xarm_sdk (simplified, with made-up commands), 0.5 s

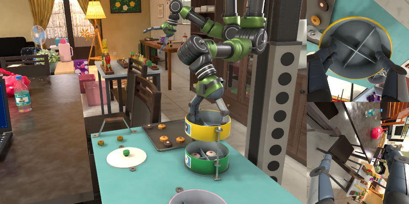R 475 -305 1146, 79 -17 -59, 58 -12 80, 126, tips 0 -75 146, 12 74 147, -12 74 147. L 325 514 959, -1 1 -100, -64 77 1, 92, tips 0 52 147, 12 -57 147, -12 -57 147. Base. Camera 515 1289 1288, -2 -95 -31, -100 3 -3
right.set_servo_cartesian([475.3, -304.6, 1146.4, 126.4, 0.1, 77.9])
right.set_gripper_position(850)
right.move_thumb(0.0, -74.9, 145.6)
right.move_index(11.5, 73.7, 146.7)
right.move_middle(-11.5, 73.7, 146.7)
left.set_servo_cartesian([324.7, 513.9, 958.6, 179.5, 0.0, -140.4])
left.set_gripper_position(623)
left.move_thumb(0.0, 52.3, 147.3)
left.move_index(11.5, -57.3, 146.9)
left.move_middle(-11.5, -57.3, 147.0)
base.move(0.0, 0.0, 0.0)

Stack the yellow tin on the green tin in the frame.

right.set_servo_cartesian([475.2, -304.7, 1146.4, 126.4, 0.0, 77.9])
right.move_index(11.5, 73.6, 146.8)
right.move_middle(-11.5, 73.6, 146.8)
left.set_servo_cartesian([324.6, 514.6, 896.7, 179.0, 0.3, -140.4])
left.set_gripper_position(850)
left.move_thumb(0.0, 90.7, 133.7)
left.move_index(11.5, -89.5, 133.4)
left.move_middle(-11.5, -89.8, 133.3)
base.move(0.0, -0.1, 0.0)
